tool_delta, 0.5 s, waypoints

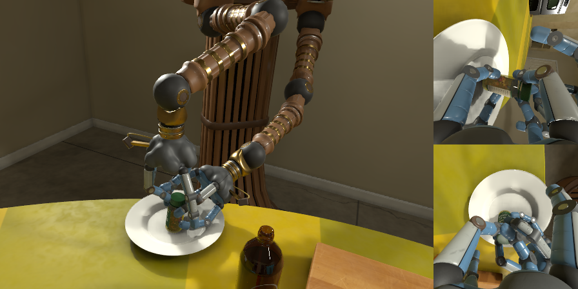R -85 507 689, 0 100 0, 81 0 58, 0, tips 0 -9 170, 116 0 177, 14 -16 147, -115 0 177. L -69 555 687, -73 34 -59, 28 -64 -72, 50, tips 0 35 178, 33 4 177, -6 -35 177, -35 1 176. Camera 614, 3 45 89, 100 -7 0

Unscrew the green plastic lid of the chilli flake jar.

R492504496500499498500t500524486i501500501m487497507r499500500 L497492502502499503481t500464479i456496469m506544471r546499471
